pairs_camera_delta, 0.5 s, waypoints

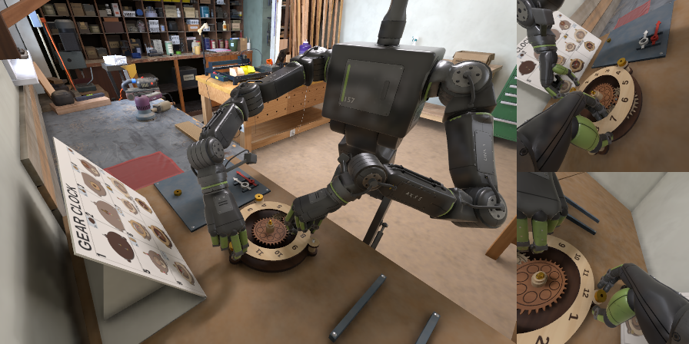R -58 171 569, -1 84 55, 45 49 -75, 33, tips 15 23 124, 24 71 125, 7 71 125, -10 40 66, -22 39 60. L 119 149 632, -4 84 54, 100 6 -2, 26, tips 15 -26 125, 24 -67 125, 6 -68 125, -10 -43 56, -22 -42 51. Base. Camera 1362, 2 -84 -54

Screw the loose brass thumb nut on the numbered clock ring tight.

R: position x=+2 y=-3 z=-2 rotation rx=-0.1 ry=+0.2 rz=+0.5 grip=-9 thumb thumb_x=+0 thumb_y=+4 thumb_z=+0 index index_x=+0 index_y=-6 index_z=+0 middle middle_x=+0 middle_y=-5 middle_z=+0 ring ring_x=+0 ring_y=+0 ring_z=+0 little little_x=+0 little_y=+0 little_z=+0 | L: position x=+0 y=+0 z=+0 rotation rx=+0.1 ry=+0.3 rz=-0.4 grip=-14 thumb thumb_x=+1 thumb_y=-17 thumb_z=-4 index index_x=-1 index_y=+9 index_z=-3 middle middle_x=+0 middle_y=+6 middle_z=-2 ring ring_x=+0 ring_y=+0 ring_z=+0 little little_x=+0 little_y=+0 little_z=+0 | base forward=+0 left=+0 turn_left=+0.0
